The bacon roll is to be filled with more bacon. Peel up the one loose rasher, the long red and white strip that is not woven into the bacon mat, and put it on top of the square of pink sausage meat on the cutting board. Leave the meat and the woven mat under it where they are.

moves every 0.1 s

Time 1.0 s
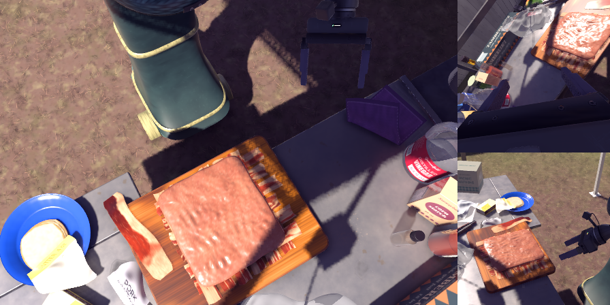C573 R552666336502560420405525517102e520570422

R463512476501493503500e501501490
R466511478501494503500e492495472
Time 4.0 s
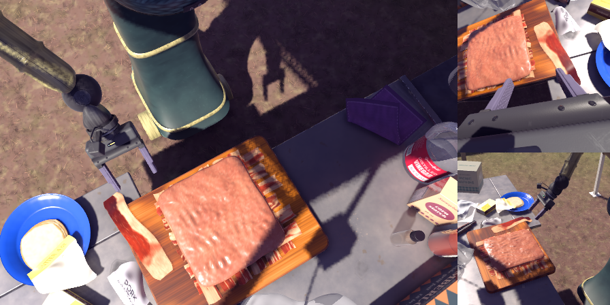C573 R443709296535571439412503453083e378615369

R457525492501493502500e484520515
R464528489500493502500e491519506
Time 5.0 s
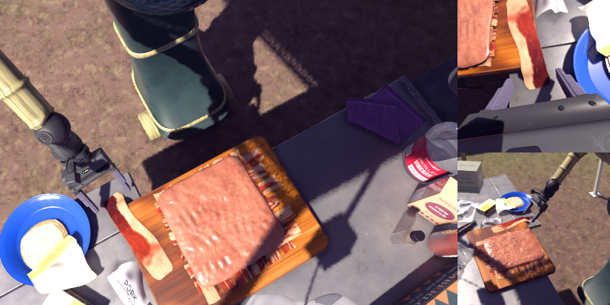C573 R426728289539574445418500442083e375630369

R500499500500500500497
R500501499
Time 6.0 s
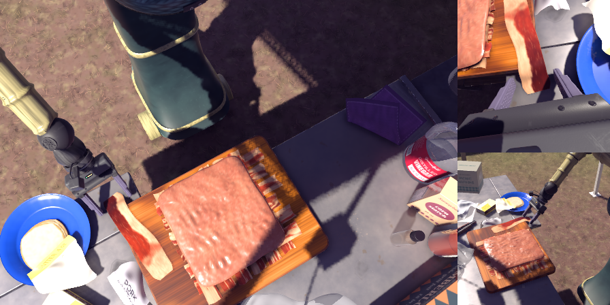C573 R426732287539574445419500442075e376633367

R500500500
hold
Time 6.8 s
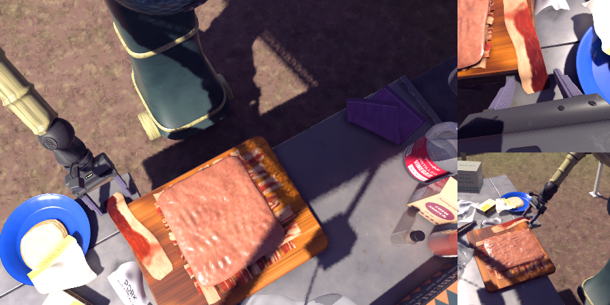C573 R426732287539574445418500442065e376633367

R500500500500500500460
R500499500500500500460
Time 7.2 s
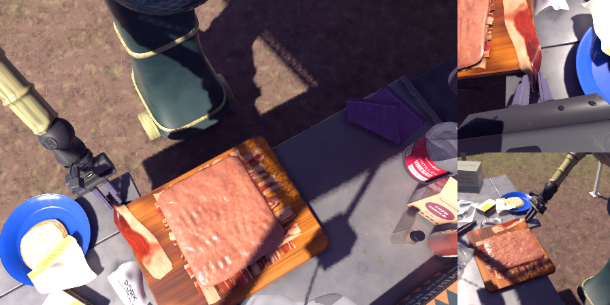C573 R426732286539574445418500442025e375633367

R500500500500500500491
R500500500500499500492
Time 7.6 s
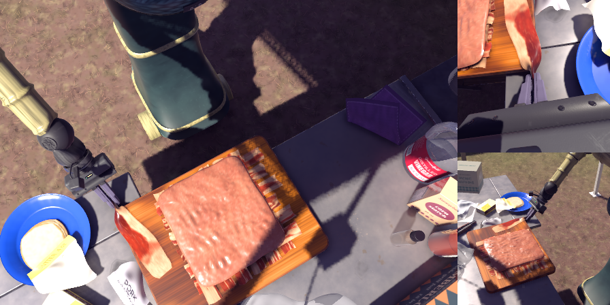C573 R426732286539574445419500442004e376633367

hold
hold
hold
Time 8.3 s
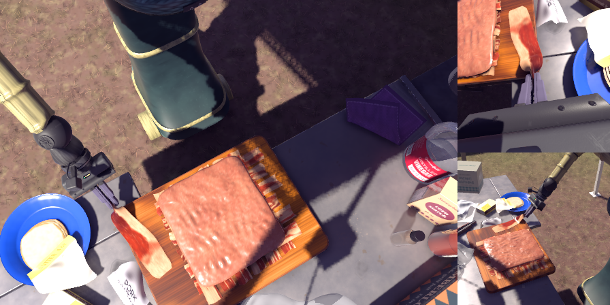C573 R428723284539573444418500443004e377627366

R515465481499502500500
R516467480499502499500
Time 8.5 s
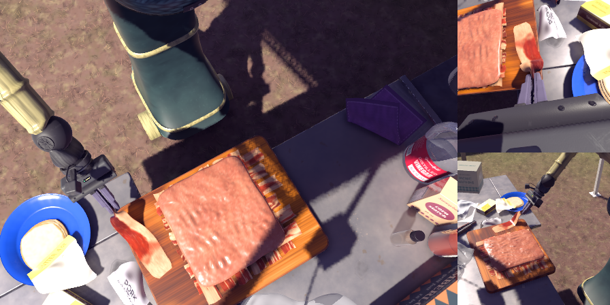C573 R432716280538573443417499444004e381620363

R514473483499502499500
R510480487
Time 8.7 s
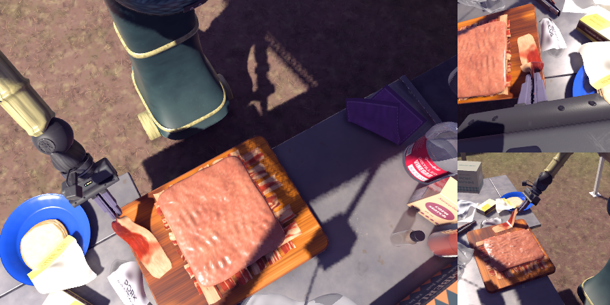C573 R435710276538572442417500445004e384616361

R505489493
hold
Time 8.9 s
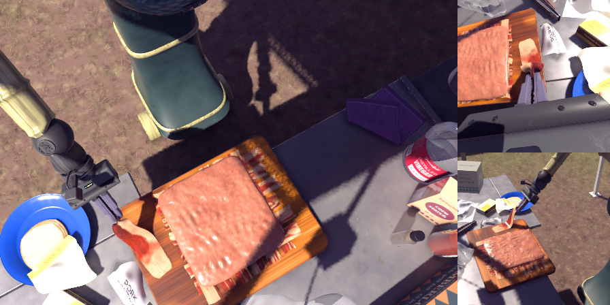C573 R436709275538572442417499445004e386613360

R500500500
hold
hold
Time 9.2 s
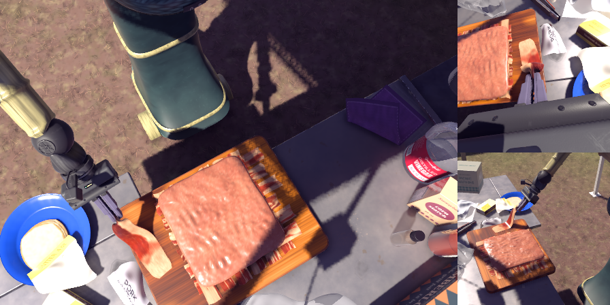C573 R436709275538572442417500445004e386613360

R504495497500501500500
R507488493
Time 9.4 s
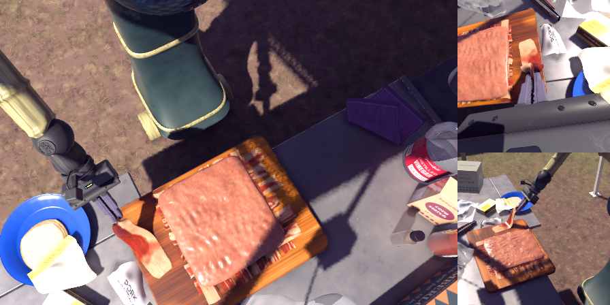C573 R436708274538572442416500445004e387613359

R512481488
R516476485
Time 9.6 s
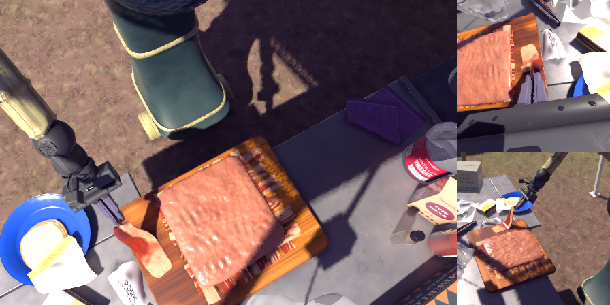C573 R439704272537572442416500446004e390609358

R520472482500501500500
R521468479
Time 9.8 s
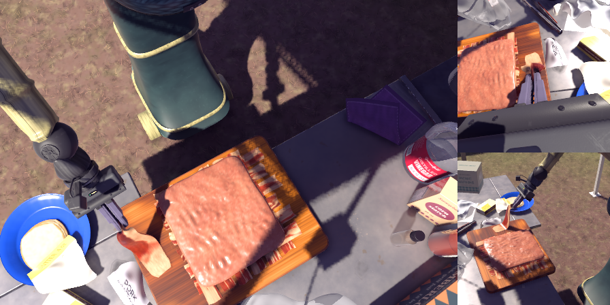C573 R443698268537572442416500446004e397603355

R523466478499501499500
R523466478
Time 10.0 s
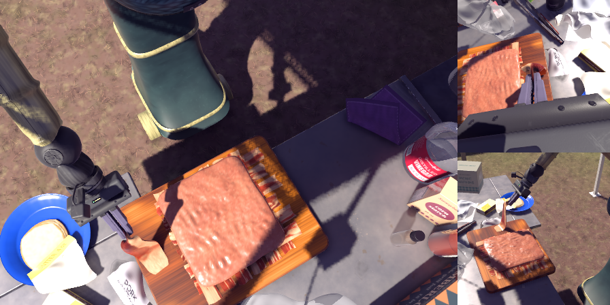C573 R448691263537572441416500446004e405597353

R523466478499501500500
R523466478
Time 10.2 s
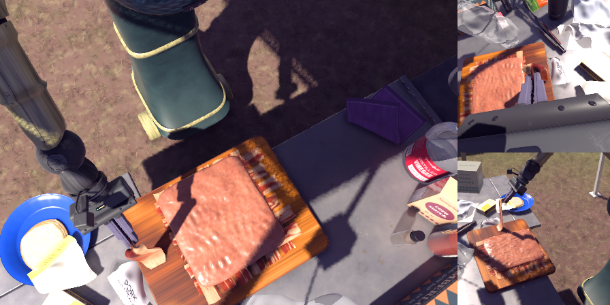C573 R453684259537571440415500447004e414591351

R524466478500502500500
R525468479
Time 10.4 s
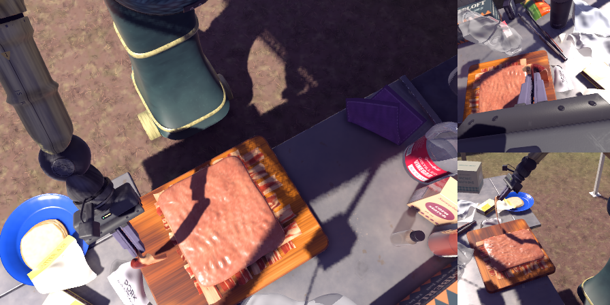C573 R458676254537571440415500448004e425586349

R533476485499501500500
R541485491499501500500
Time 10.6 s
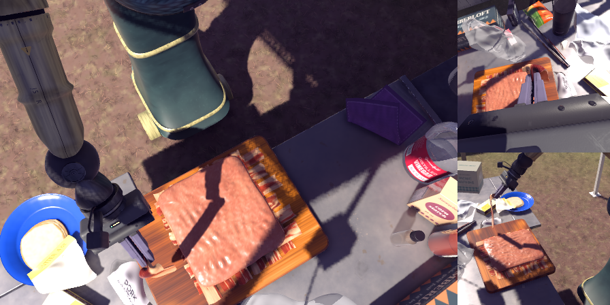C573 R465671250537571440415500448004e434583348

R544493496499502500500
R548498499
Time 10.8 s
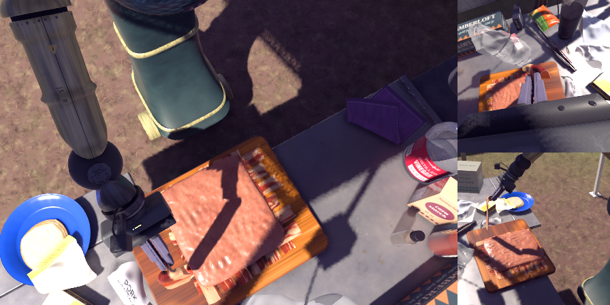C573 R475669249536570439414500449004e441582348

R548501501499501500500
R547501501499501499500
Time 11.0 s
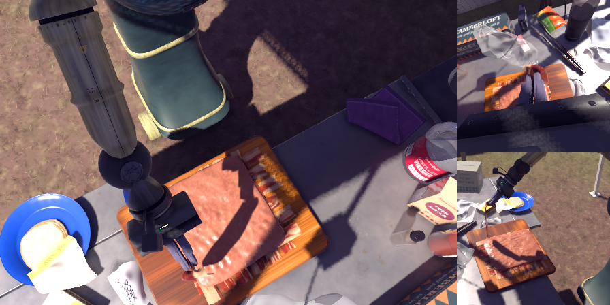C573 R485669249536570438414500450004e447582347

R546502502
R543503503500501500500
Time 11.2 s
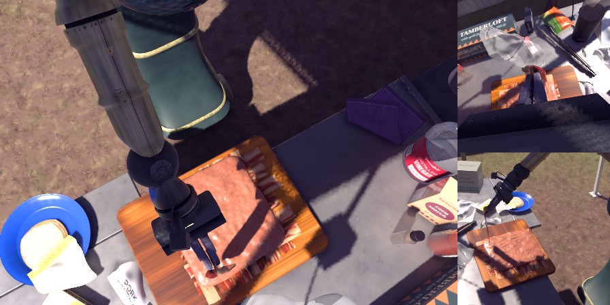C573 R496669250536569438413500450004e453583346

R534509507
R523515511
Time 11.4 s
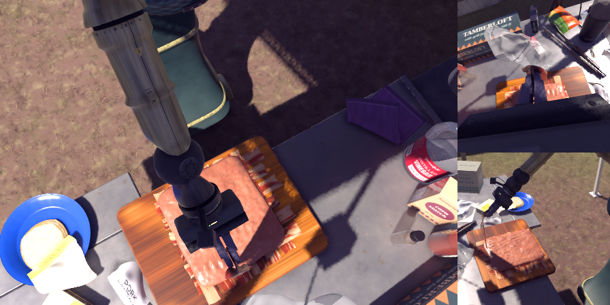C573 R504671251536570438413500451004e459583346

R508521517
R497525522
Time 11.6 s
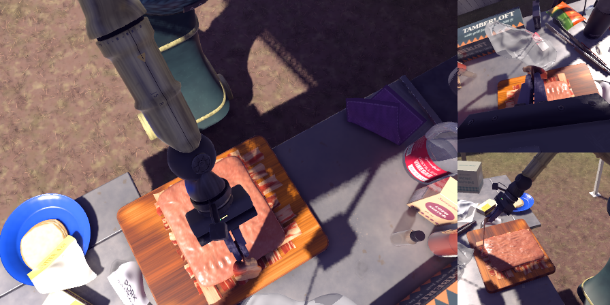C573 R506676254535570437413500451004e453586343

R490525525501500500500
R486524527
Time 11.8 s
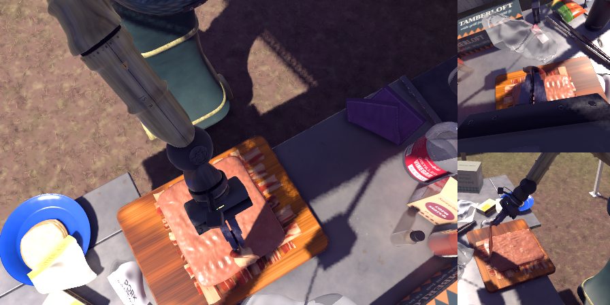C573 R504682260535570438413500451004e444590341

R486524528501500501500
R485525527501500501500
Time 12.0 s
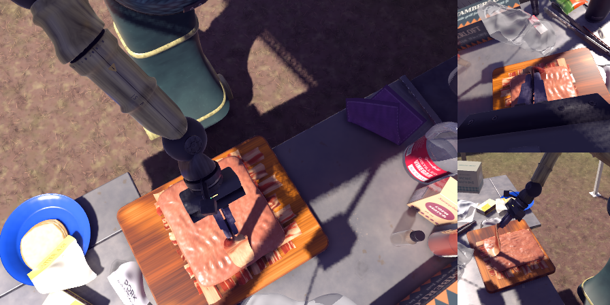C573 R501687266534570438413500451004e436594341

R485526527502500500500
R485526527502500500500
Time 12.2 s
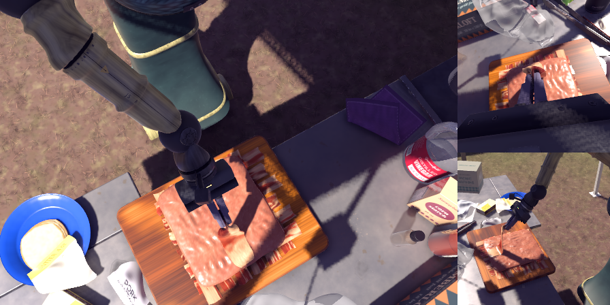C573 R498693271534571439413500451004e430598340

R486526526
R486527526501500501500
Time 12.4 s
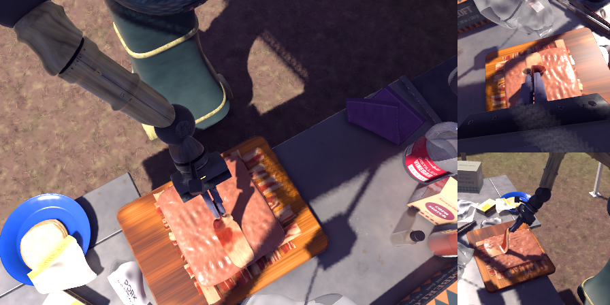C573 R494698277534572439413500451004e424602340

R486529525502500501500
R487529524
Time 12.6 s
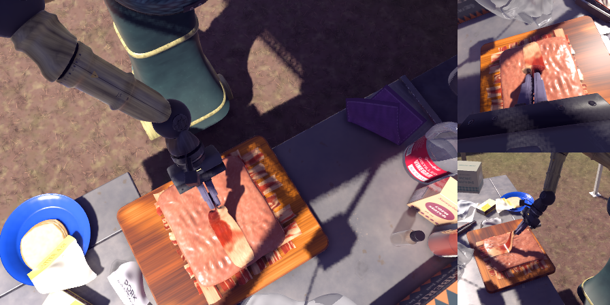C573 R491704282534573440413500451004e420607339

R487529525e474532500
R487528524501500501500e472536502
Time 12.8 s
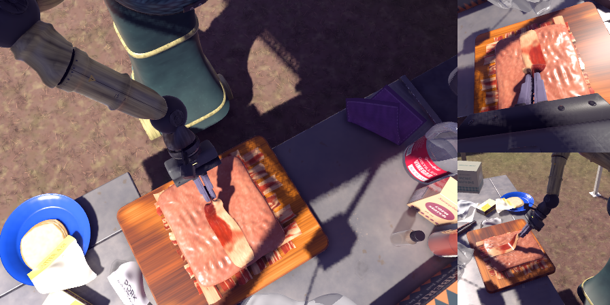C573 R489711288533573441413500451004e414614339

R488526522502500501500e472538504
R490522519e477533505
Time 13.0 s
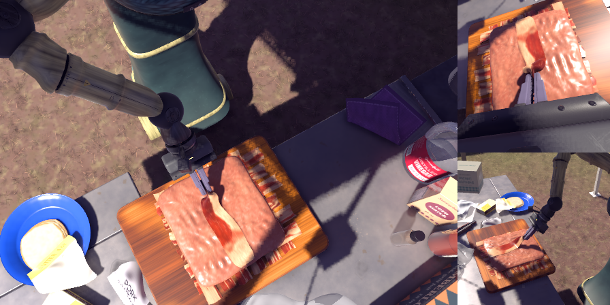C573 R486717293533574442413500451004e408622340

R492516514
R495511510
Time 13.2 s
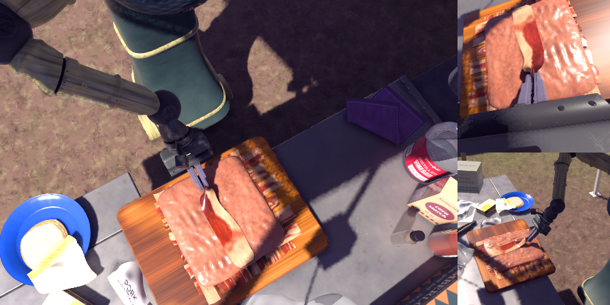C573 R484721296533574442413500451004e405628341

R498506505
hold
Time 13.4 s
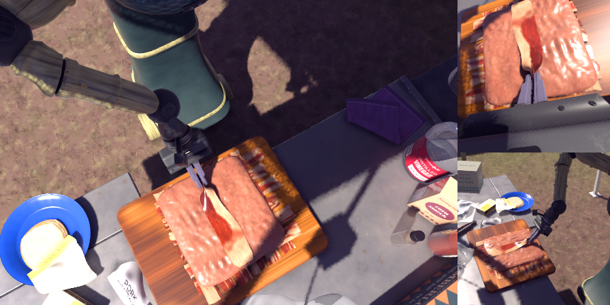C573 R483722297533574442413500451004e404629341

hold
hold
R500499500500500500540
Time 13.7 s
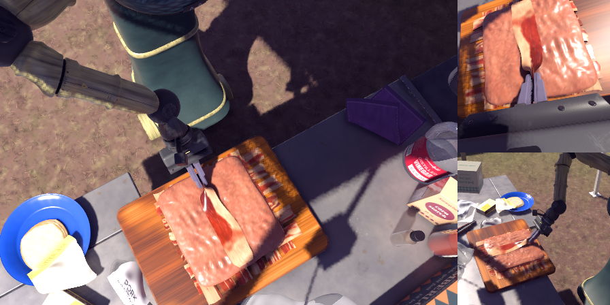C573 R483722297533575442413500451004e404629341

R500499500500500500540
R500500500500500500540
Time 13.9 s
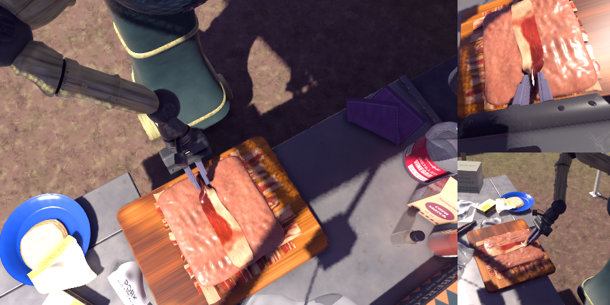C573 R483722297533575442413500451027e404629341

R500500500500500500533
hold
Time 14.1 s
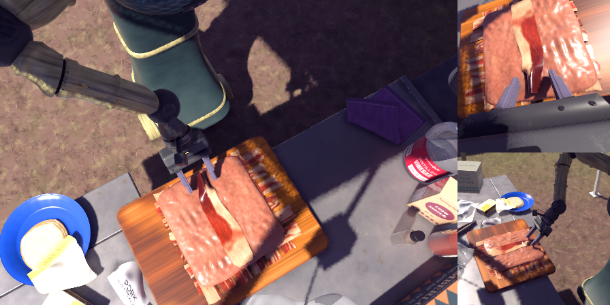C573 R483722297533575442413500451060e404629341

hold
R499496502500500500511e497498502
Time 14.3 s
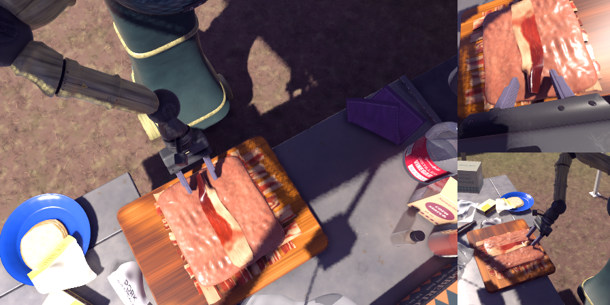C573 R483722297533575442413500451060e404629341

R497490505e491499506
R495482508500500500517e488493509
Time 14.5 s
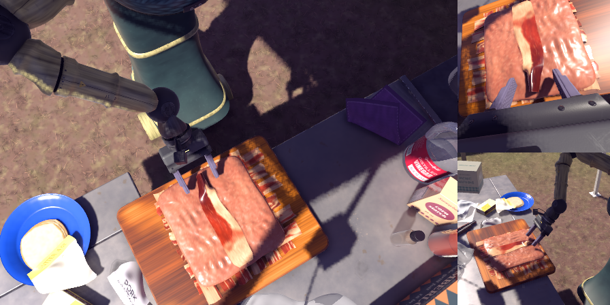C573 R483720298533575442413500451071e403629342

R492475512e487482512
R490469517501500501511e489469514
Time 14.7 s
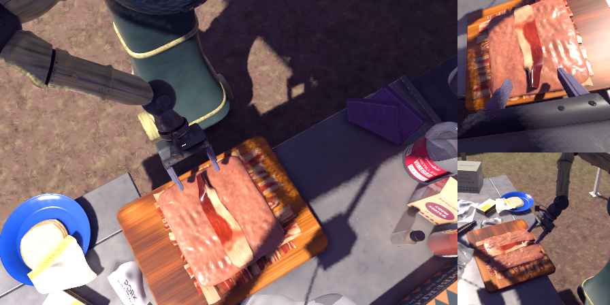C573 R481715300533575442413500451088e400625345

R488464522e490460518
R487464523501499501507
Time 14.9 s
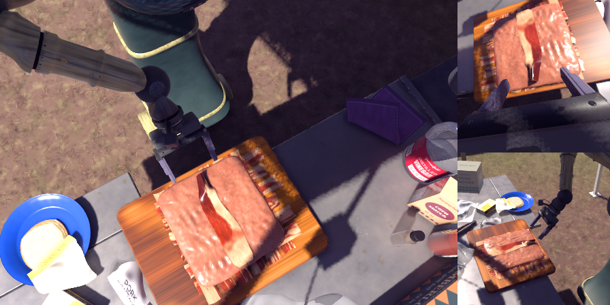C573 R479707305532575443413500451099e398617348

R488469521
R491475517502500500504
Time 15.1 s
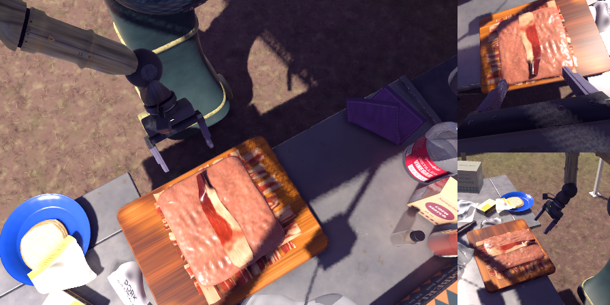C573 R476700310532576443413500450106e396608353

R493481513
R495488507
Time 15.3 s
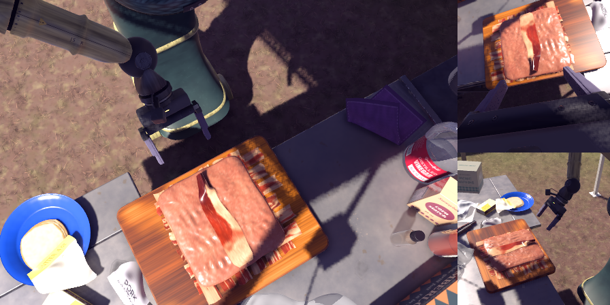C573 R474696313532577444413500451110e395602357

R498495503
hold
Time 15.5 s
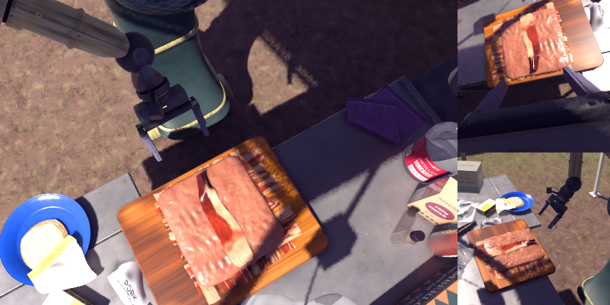C573 R474695313532577444413500451110e395601358

R500500500500500501500
R500500500
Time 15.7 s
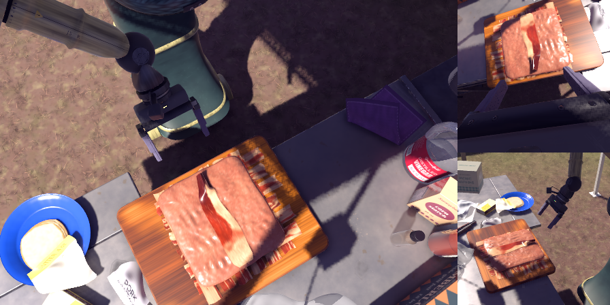C573 R474695313532577444413500451110e396600358

hold
hold
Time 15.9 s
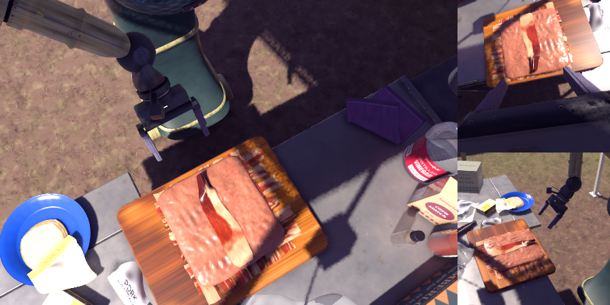C573 R474695313531577444413500451110e396600358

hold
hold
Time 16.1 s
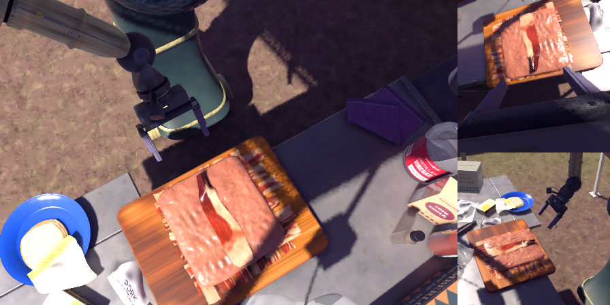C573 R474695313531577444413500451110e396600357

hold
hold
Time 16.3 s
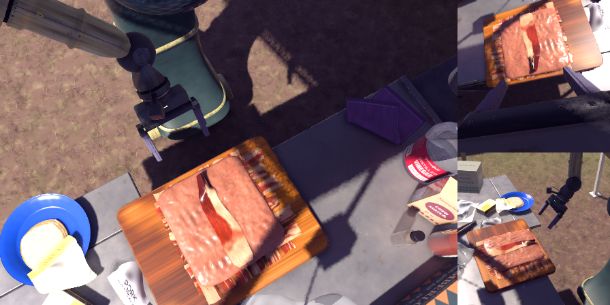C573 R474695313531577444413500451110e396600357

hold
hold
